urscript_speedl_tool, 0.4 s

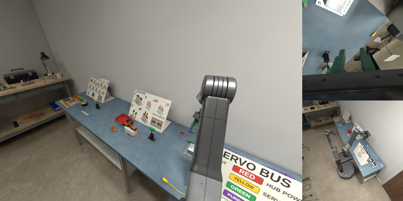R 280 554 566, -52 79 -32, 10 -32 -94, 31. Base. Camera 755, 0 50 87, 100 0 0

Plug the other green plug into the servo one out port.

speedl(in_tool([0.070, -0.030, 0.005, 0.23, -0.39, 1.60]), a=5)
rq_move(184)
set_base([0.000, 0.000, 0.000])
